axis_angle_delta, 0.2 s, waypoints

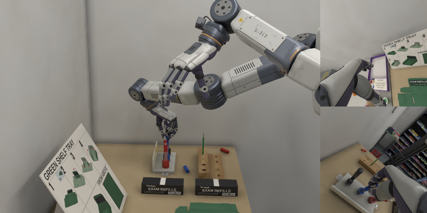R 401 -613 126, 0 0 -100, -93 37 0, 4, tips 14 36 124, 24 54 126, 6 56 125, -10 43 56, -22 41 51. L 625 -9 451, 0 0 -100, -100 0 0, 96, tips 15 12 123, 21 -106 124, 4 -106 125, -13 -107 122, -28 -104 102. Base. Camera 1090 915 718, -38 -88 -27, -92 40 0

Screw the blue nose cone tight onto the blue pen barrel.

right position: 0.1 0.1 0.1; rotation: 0.05 0.04 -1.00 5.1; gripper: 0.6; thumb: 0.0 -0.2 0.0; index: 0.0 0.2 0.0; middle: 0.0 0.2 0.0; ring: 0.0 0.0 0.0; little: 0.1 -0.1 0.1
left position: 0.0 0.0 0.0
base: 0.0 0.0 0.0
